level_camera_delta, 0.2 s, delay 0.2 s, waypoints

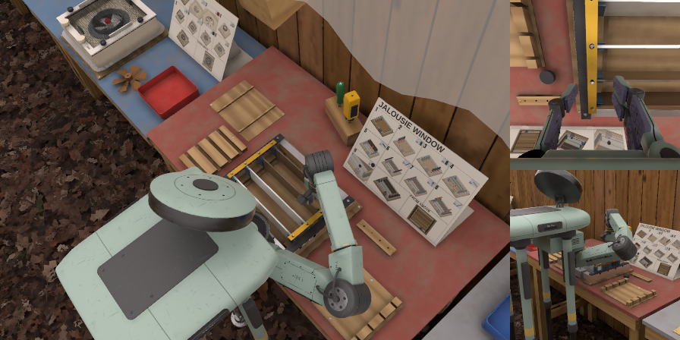R 37 1386 714, 0 100 0, -64 0 77, 56. Base. Camera 1520, -11 85 52, 99 12 0

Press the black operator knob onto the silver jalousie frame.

R500500499500500500500 B478464500
